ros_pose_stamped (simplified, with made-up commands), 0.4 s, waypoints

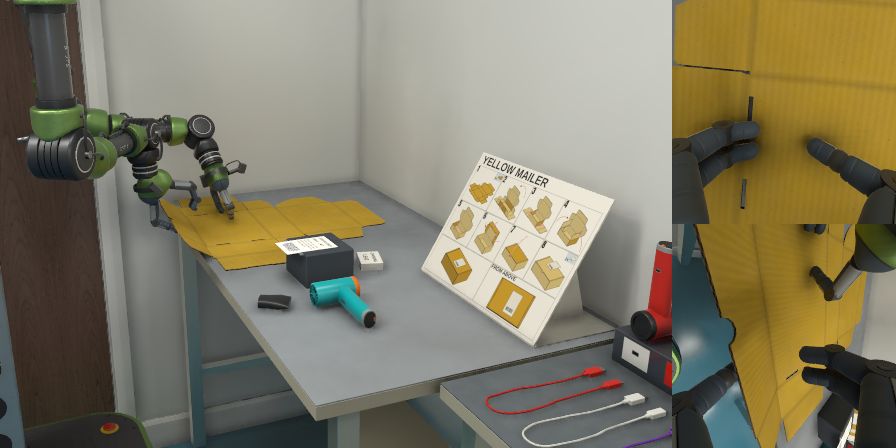R 375 34 857, 68 -6 -73, 73 -6 68, 51, tips 0 -45 139, 12 23 130, -12 24 130. L 514 152 805, 26 3 -96, -6 -100 -5, 45, tips 0 31 127, 12 -31 131, -12 -32 130. Base. Camera -80 -1746 1429, 41 86 -31, 90 -43 0
right_pose: {position: {x: 0.3747, y: 0.0336, z: 0.8574}, orientation: {x: 0.683, y: 0.630, z: 0.250, w: 0.271}}
right_gripper: {position: 0.0513}
right_thumb: {thumb_x: 0.0000, thumb_y: -0.0449, thumb_z: 0.1389}
right_index: {index_x: 0.0115, index_y: 0.0228, index_z: 0.1303}
right_middle: {middle_x: -0.0115, middle_y: 0.0241, middle_z: 0.1301}
left_pose: {position: {x: 0.5143, y: 0.1525, z: 0.8047}, orientation: {x: -0.990, y: 0.034, z: -0.133, w: 0.022}}
left_gripper: {position: 0.0449}
left_thumb: {thumb_x: 0.0000, thumb_y: 0.0305, thumb_z: 0.1273}
left_index: {index_x: 0.0115, index_y: -0.0313, index_z: 0.1308}
left_middle: {middle_x: -0.0115, middle_y: -0.0317, middle_z: 0.1297}
base: {forward: 0.0000, left: 0.0000, turn_left: 0.000}

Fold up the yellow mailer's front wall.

right_pose: {position: {x: 0.4364, y: 0.0294, z: 0.8738}, orientation: {x: 0.684, y: 0.630, z: 0.249, w: 0.272}}
right_gripper: {position: 0.0620}
right_thumb: {thumb_x: 0.0000, thumb_y: -0.0471, thumb_z: 0.1442}
right_index: {index_x: 0.0115, index_y: 0.0308, index_z: 0.1301}
right_middle: {middle_x: -0.0115, middle_y: 0.0311, middle_z: 0.1299}
left_pose: {position: {x: 0.5137, y: 0.1540, z: 0.7953}, orientation: {x: -0.990, y: 0.033, z: -0.131, w: 0.028}}
left_gripper: {position: 0.0496}
left_thumb: {thumb_x: 0.0000, thumb_y: 0.0354, thumb_z: 0.1325}
left_index: {index_x: 0.0115, index_y: -0.0308, index_z: 0.1307}
left_middle: {middle_x: -0.0115, middle_y: -0.0315, middle_z: 0.1320}
base: {forward: 0.0001, left: 0.0000, turn_left: 0.000}
